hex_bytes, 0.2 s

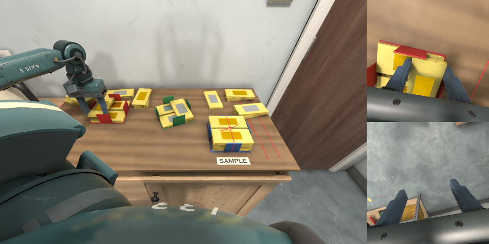R 455 242 -128, 1 100 1, 9 -1 100, 76. L -326 378 434, 0 100 -8, -100 0 -1, 55. Base. Head 35 45. Camera 1282, 0 71 71, 100 0 0

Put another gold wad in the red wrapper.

8008008008008008004F27FD8008887FE71D801863800800800800800
